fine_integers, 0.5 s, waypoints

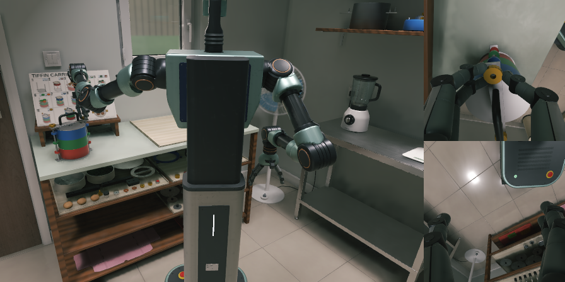R 162 -267 794, 0 0 -100, 0 100 0, 126, tips 0 -75 146, 12 74 147, -12 74 147. L 502 630 994, 0 0 -100, -77 -64 0, 19, tips 0 19 145, 12 -18 146, -12 -17 146. Base. Camera -982 80 1465, 92 -7 -38, -7 -100 3
16155,-26686,79441,2,-31396,13,12610,0,-7491,14558,1151,7368,14672,-1152,7367,14672,50249,62990,99372,-28429,13307,38,1926,0,1885,14499,1152,-1832,14627,-1151,-1669,14637,0,0,0

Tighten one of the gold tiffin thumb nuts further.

16180,-26729,79419,5,-31403,-2,12610,0,-7487,14560,1151,7360,14675,-1152,7360,14675,50409,62810,99416,-28460,13298,28,3234,0,2561,14497,1151,-2292,14623,-1151,-2394,14650,-20,12,2
